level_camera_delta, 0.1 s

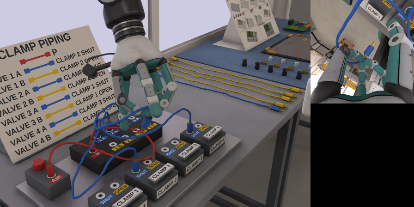R -9 316 582, 26 82 -51, 89 -1 46, 1, tips 0 -8 133, 89 -29 145, 4 8 132, -6 6 132, -90 -29 145. Base. Camera 558, 0 45 89, 100 1 0

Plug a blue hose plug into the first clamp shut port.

R471493462497533500499t500511491i500500500m495492493r508493492l500500500 B500500500
